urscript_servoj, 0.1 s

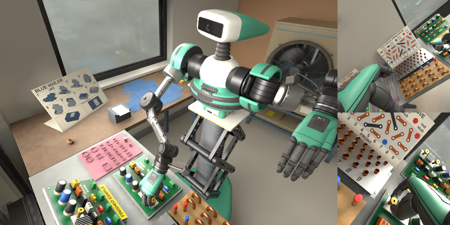R joints 57 5 -74 77 20 -74 65, 525 102 56, 0 2 -100, 100 10 0, 11, tips 7 35 123, 16 60 124, 6 61 124, -10 40 60, -21 40 54. L joints 112 116 -70 130 99 -87 16, 297 421 394, 0 -1 -100, -100 0 0, 96, tips 15 12 123, 21 -106 124, 4 -106 125, -13 -107 122, -28 -104 102. Torso joints 311. Base. Camera 775 448 783, -56 -60 -57, -73 69 0
servoj([1.0003, 0.0886, -1.2947, 1.3469, 0.3422, -1.2861, 1.1375]) # right
rq_move(226) # right
set_thumb([0.007, 0.035, 0.123]) # right
set_index([0.016, 0.060, 0.124]) # right
set_middle([0.006, 0.061, 0.124]) # right
set_ring([-0.010, 0.040, 0.060]) # right
set_little([-0.021, 0.040, 0.054]) # right
servoj([1.9501, 2.0203, -1.2133, 2.2711, 1.7207, -1.5265, 0.2776]) # left
rq_move(0) # left
set_thumb([0.015, 0.012, 0.123]) # left
set_index([0.021, -0.106, 0.124]) # left
set_middle([0.004, -0.106, 0.125]) # left
set_ring([-0.013, -0.107, 0.122]) # left
set_little([-0.028, -0.104, 0.102]) # left
set_torso([0.311])
set_base([0.000, 0.000, 0.0000])

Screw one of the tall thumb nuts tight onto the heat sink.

servoj([1.0356, -0.0617, -1.3301, 1.1849, 0.2756, -1.5329, 1.5326]) # right
rq_move(255) # right
set_thumb([0.023, 0.075, 0.101]) # right
set_index([0.020, 0.039, 0.115]) # right
set_middle([0.005, 0.041, 0.114]) # right
set_ring([-0.010, 0.041, 0.058]) # right
set_little([-0.021, 0.040, 0.053]) # right
servoj([1.9514, 2.0191, -1.2103, 2.2740, 1.7219, -1.5289, 0.2817]) # left
set_base([0.000, 0.000, -0.0004])
